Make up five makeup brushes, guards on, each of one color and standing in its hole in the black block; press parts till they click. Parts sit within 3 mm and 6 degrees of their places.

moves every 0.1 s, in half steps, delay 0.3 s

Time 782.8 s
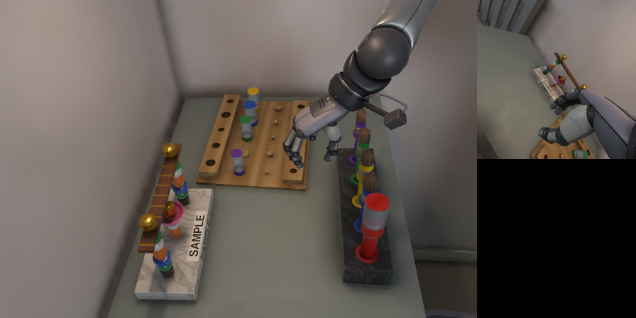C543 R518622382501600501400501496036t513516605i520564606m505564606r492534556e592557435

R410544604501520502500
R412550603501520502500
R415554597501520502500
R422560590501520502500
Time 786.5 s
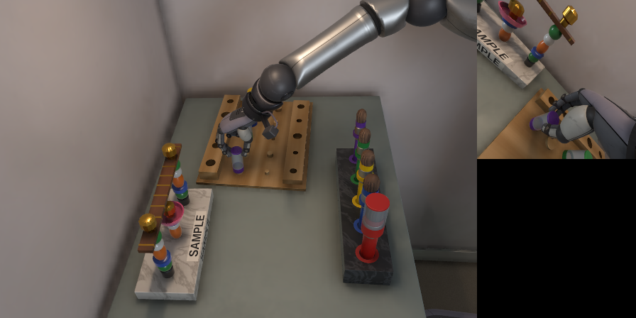C543 R485652422500600500403500524020t513523604i520555605m505556605r492534552e576581432

R584392490
R599396489t501509497r500501498
R609406486500498500500t501510497i499495499m500495499
R616414486t501511497e601468549
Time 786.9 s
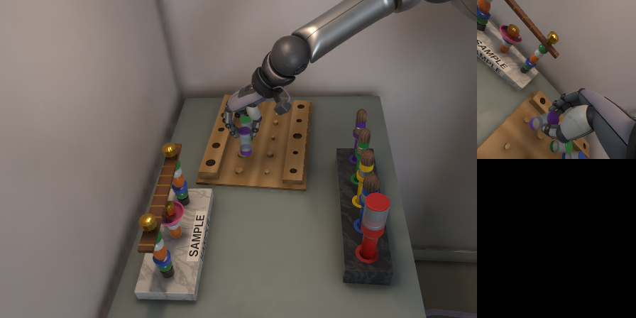C543 R492636421500600500403500523020t513523605i520555605m505556605r492534550e583573437

R621420485r500501499e603482548
R624426486m500494498e603496546
R625430484500498497500
R627436483
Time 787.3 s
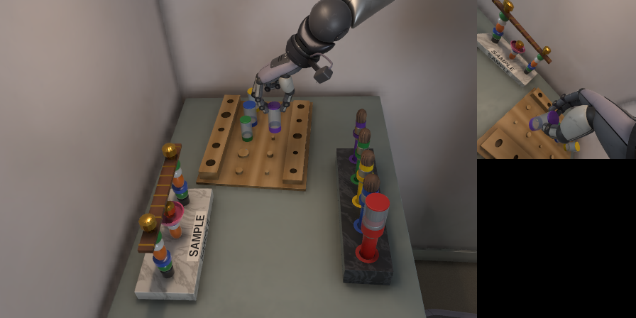C543 R509621419499600500403499522019t513524604i520555605m505556605r492535548e598565444

R625444484
R623454484499498498500e587550537
R609476486e571566535
R590496488500498500500
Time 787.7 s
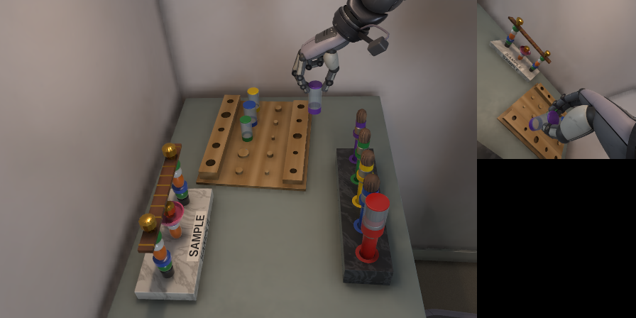C543 R529610417499600500402499522019t513524604i520555605m505556605r492536547e614564451

R561514492
R535522494
R516520495
R506512498500498497500
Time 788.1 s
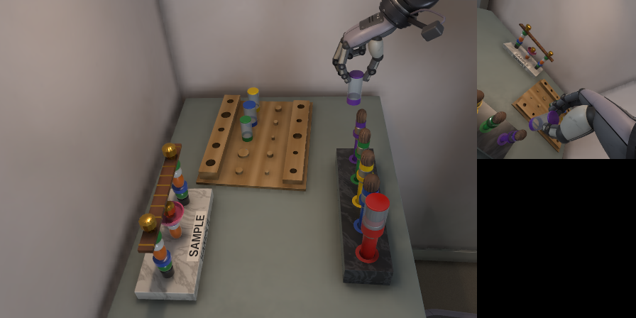C543 R546607415499600500402499521019t513524604i520555605m505556605r492536547e627573457

hold
hold
hold
hold
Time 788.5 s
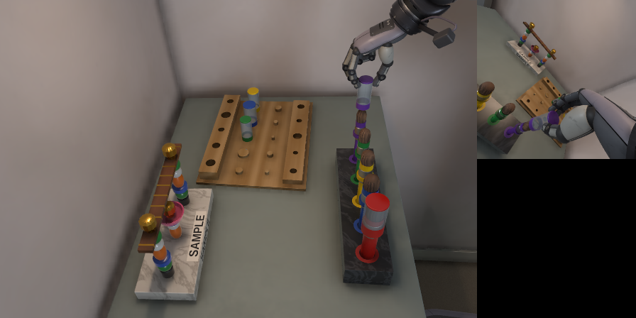C543 R549609415499600500402499520019t513524604i520555605m505556605r492536547e630577458

hold
hold
R499502498
hold
hold
R499500498
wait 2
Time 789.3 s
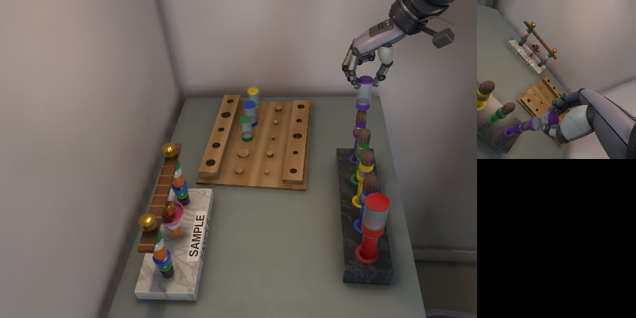C543 R549610415500600500402500520019t513524604i520555605m505556605r492536547e630578458

R499498496t502518494i498490497m500491496
R498500494503502500500t503528488i498485495m500485494
R498512494t504531486i498484494m500484493
R499528496
R500538497t503529487
R500544497t503526489i497486495m499486494
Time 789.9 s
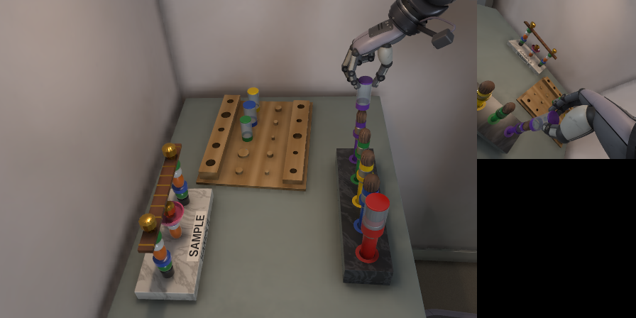C543 R549610415500600501402500520018t513524604i520554605m505556605r492536547e630577458

R500540497t503523491i497489496m499488496
R500538497t503524490i497488496m499487495
R500534497t504530487i496485495m499484494
R500532497t504530486i497484494m499484493
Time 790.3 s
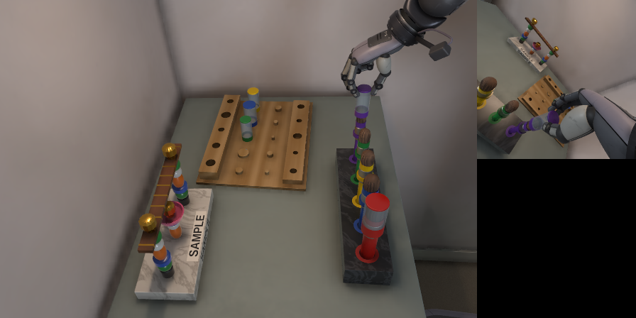C543 R549615415500600502402499521017t513525604i521553605m506556605r492536547e629579459

R500532497
R500532497500498500500
R502530499
R500526500499500498500
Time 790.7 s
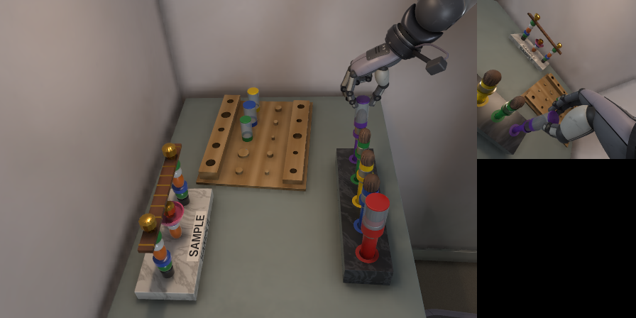C543 R549621415500600501402499521018t513525604i520554605m505556605r492536547e629580459

R501524502499500496500
R501526502
R501526502
hold
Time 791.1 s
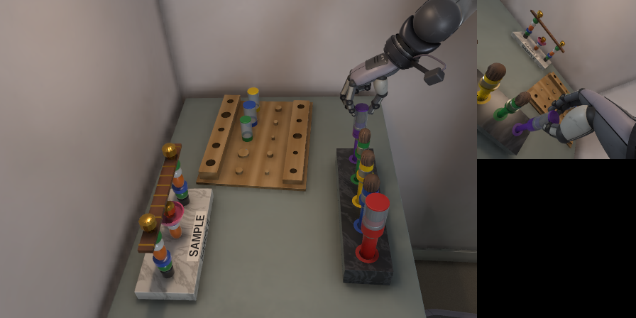C543 R549625415499600501402499520017t513525604i521553605m505556605r492536547e629582459

hold
R500522500
hold
hold
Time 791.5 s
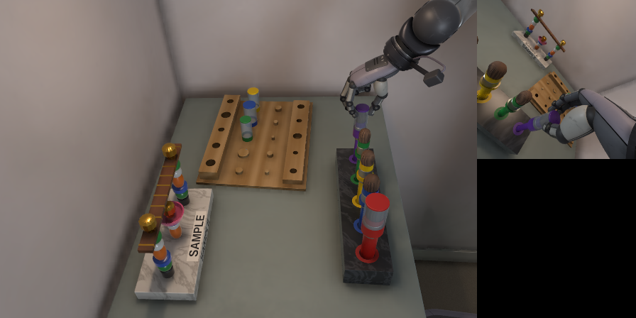C543 R549626415500600501402500520017t513525604i521553605m505555605r492536547e629582459

R500514500
R499508498499500498500t502524491i497489496m500488495
R499504498t501508498i499496499m500496499
R498500497500500500500t500499500i500501500m500501500
Rt500498500i500502500m500502500
Rt500498500i500503500m500503500
Rt500497500i500504500m500504500
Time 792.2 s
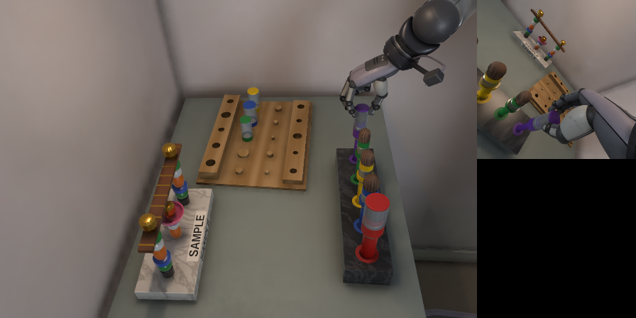C543 R549626415500600501402500520018t513524604i521553605m505556605r492536547e629582459

Rt500492500i500508500m500508500r500499504
Rt500494500i499507500m500505500r500498505
R500496497r500498505
R499484498r500499504
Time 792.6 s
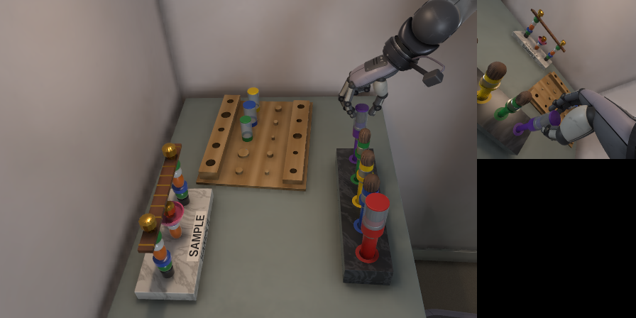C543 R549626415500600501402500520024t513521604i521557605m505559605r492536547e629582459

R495468504t500496500i500504500m500504500r500500503
R482452513501502502500
R467446527500504500500
R446460548500506500500r500500501
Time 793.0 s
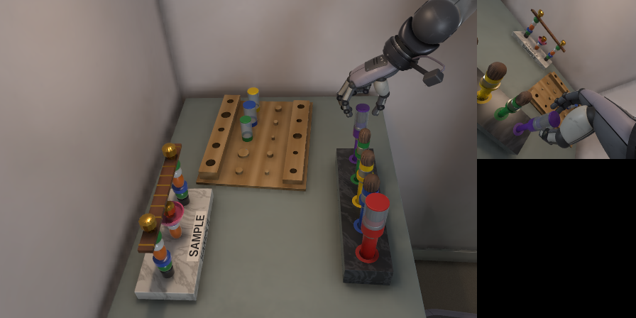C543 R549626415500600501402500520036t513515604i520563605m505564605r492533553e629582459

R424480566500508500500
R408508581500510500500
R401528588500510500500t500499501
R399542592501512502500e442488488
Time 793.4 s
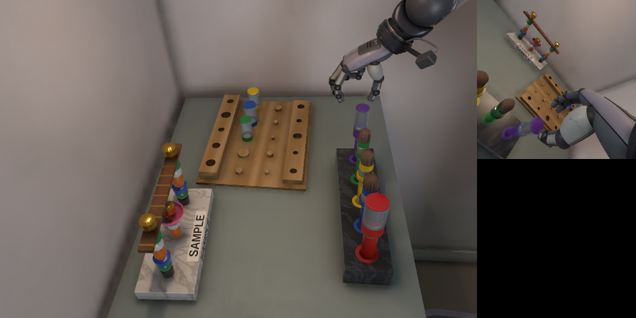C543 R545618419500600501402500521043t512512604i520567605m505568605r492534555e628578458

R399548592501512502500
R399552592501512502500
R398554591500510503500
R398556591500510503500
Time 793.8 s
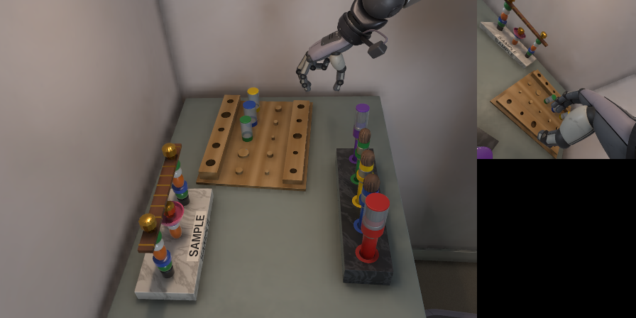C543 R529621432501600500404500527044t512511605i520567605m505568605r492534555e621574457

R399558589501510502500
R404562586501510502500
R409564579501510502500
R423564567501508502500
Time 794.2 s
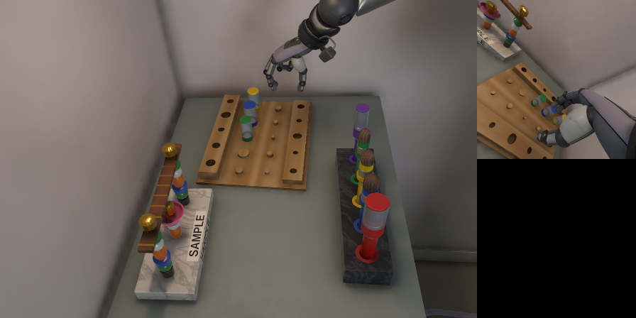C543 R513629447500600500405500533044t512511605i520567605m505568605r492534555e608573453

R438560554501506502500
R459554535501504502500
R477544522
R490528510
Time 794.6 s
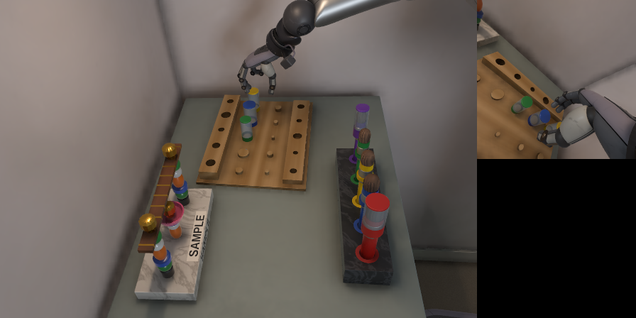C543 R498639461501600500407501538044t512511605i520567605m505568605r492534556e593578447

hold
R500502500
hold
hold
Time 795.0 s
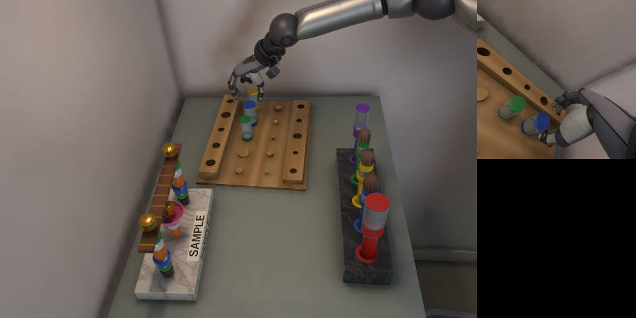C543 R493647466500600500408500539044t512511605i520567605m505568605r492534556e586585443

hold
hold
hold
R503496498
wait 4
R500506497
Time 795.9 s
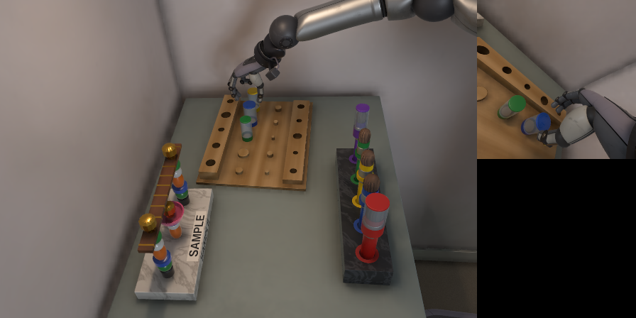C543 R493648466500600500408500539044t512511605i520567605m505568605r492534556e585585443

R502518499e500518503
R503530498
R503534498t500504500i500496501m500496501
R500526497t500511500m500490501
R500516497t500505499i500495500m500490500
R500508497t500505500i499494500m500494500
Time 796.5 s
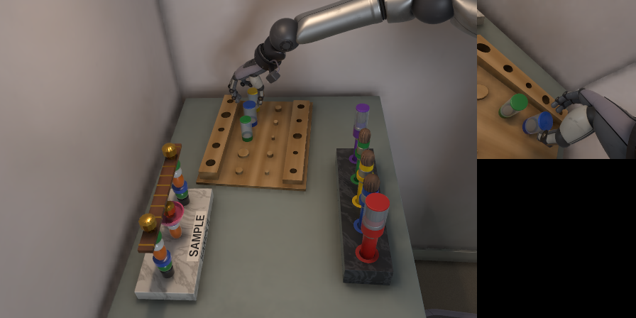C543 R493650466500600500408500539044t512511605i520567605m505568605r492534556e585587444

Rt500502499i499498499m500499499
Rt501507499i499497499m500498499r500500499
Rt500506499m500499499r500500497
Rm500498499
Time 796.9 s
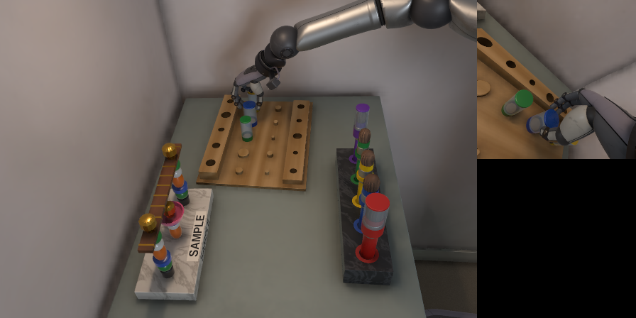C543 R493654466500600500408500539031t512517605i520561605m505559606r492534556e585589443

R502496499t500505499m500497499
R503484498t500506499i500498500m500496499r500500498
R502466496t500507499i500497500r500500498
R506436488r500500498
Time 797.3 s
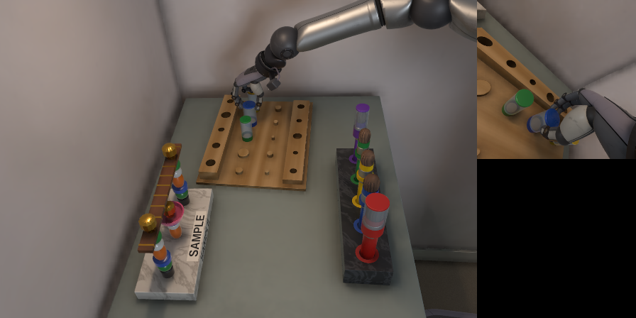C543 R493654466500600500408500539028t513519604i519560605m505560605r492534553e585589443

R511410477500498500500r500500498
R523394458500494500500i500497499m500495499r500500498
R535390437500490500500
R549404414500488500500e563442525
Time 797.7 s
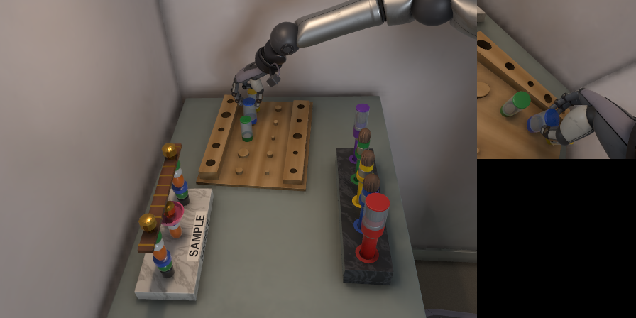C543 R493650466500600500408500539028t513519604i520560605m505560605r492534551e586587444

R557420396500486500500t501508498r500501499
R562436382500484500500t501509498i499496500
R564444378500482500500t501511498m500495499r500501499
R566448374499482498500m500494499r500501499
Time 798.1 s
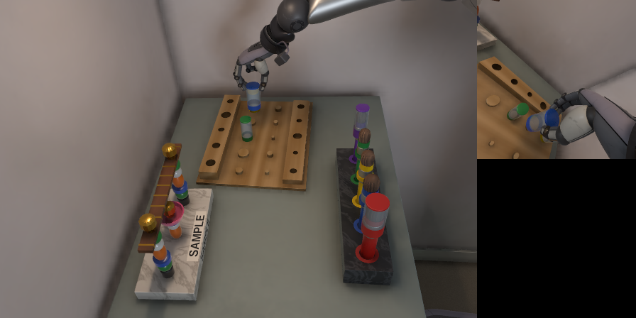C543 R497634457500600500406500535027t512519604i520559605m505559605r492534549e593576447

R566450374499482498500i500495499e542476509
R566452374499482498500
R566452374500482500500r500501499
R566452374500482500500
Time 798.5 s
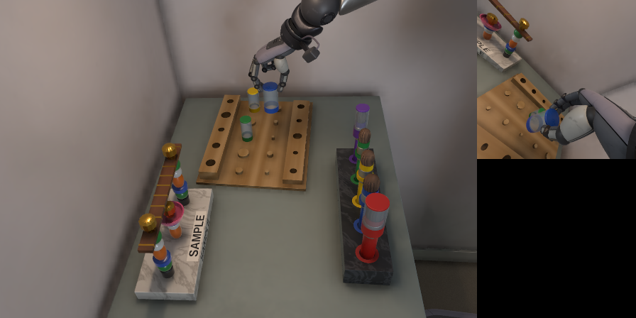C543 R507624439499600500404499527027t513520604i520559605m506559605r492535548e603570449

R568454373499482498500
R568456373499482498500
R566456374499482498500e504466482
R566460374500480500500e499464478
